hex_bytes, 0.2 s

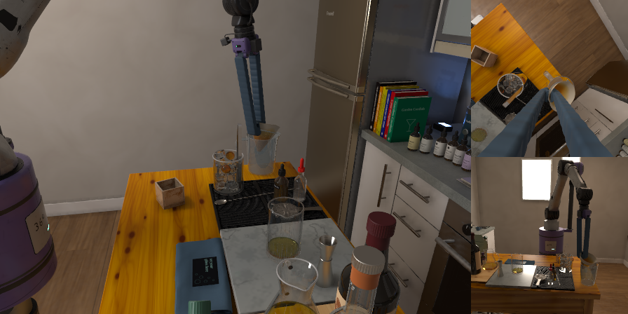R 73 404 1172, 14 99 4, 60 -12 79, 3. Camera 1530, 0 40 91, 100 0 0

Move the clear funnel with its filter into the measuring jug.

8027FE8207EB8177E8FFF
